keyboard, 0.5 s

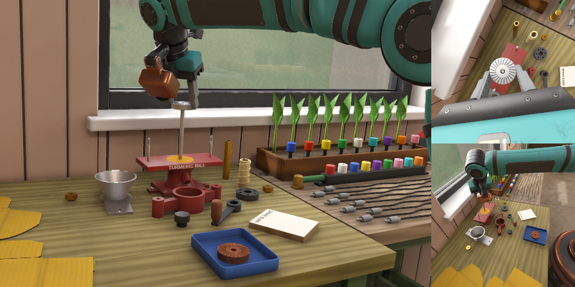R -66 160 1072, 17 90 40, 92 0 -38, 52. Camera 372, 2 23 97, 100 -7 0

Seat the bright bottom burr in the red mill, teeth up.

> f87 x10
